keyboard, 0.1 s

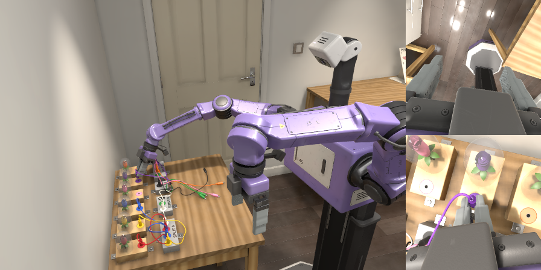R -346 813 1167, -44 83 -34, -61 0 79, 10. L 78 500 535, 0 100 0, -36 0 93, 94. Base. Camera 882, -3 47 88, 100 6 0

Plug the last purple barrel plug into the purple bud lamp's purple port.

R> f3 x10
